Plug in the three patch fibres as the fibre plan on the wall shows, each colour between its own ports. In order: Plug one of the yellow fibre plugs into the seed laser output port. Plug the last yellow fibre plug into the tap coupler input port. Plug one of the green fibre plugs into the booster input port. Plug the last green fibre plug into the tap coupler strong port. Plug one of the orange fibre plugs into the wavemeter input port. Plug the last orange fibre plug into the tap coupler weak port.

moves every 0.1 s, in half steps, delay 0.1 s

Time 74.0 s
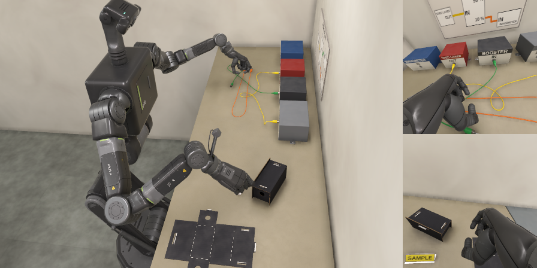C539 R515733472521591537587500450012t517528606i518566607m506544574r490540566l478539560e418730446 L533756696502592460402494483012t518472607i517434608m507457574r490460566l478461560e438725684

L455518540500550494500
L464524532501546493500
L473534522501540496500
L482538511501532498500
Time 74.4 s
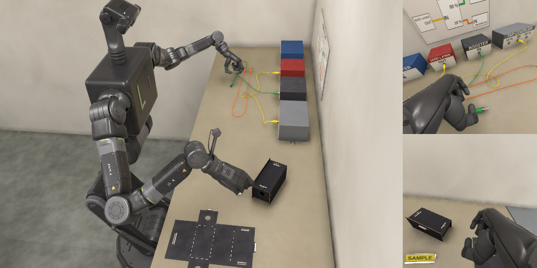C539 R515733472521591536586500450012t517528606i518566607m506544574r490540566l478539560e418730446 L524762704492592461402499518012t518472607i517434608m507457574r490460566l478461560e441721686

L492534503501522498500
L498520499501512498500
hold
hold
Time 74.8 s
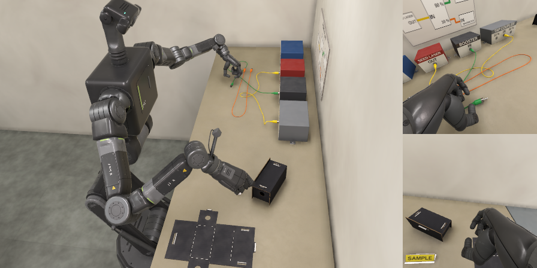C539 R515733472521591536587500450012t517528606i518566607m506544574r490540566l479539560e418730446 L522768705488592463405500531012t518472607i517434608m507457574r490460566l478461560e447719685

L498498499
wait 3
L501498496
hold
hold
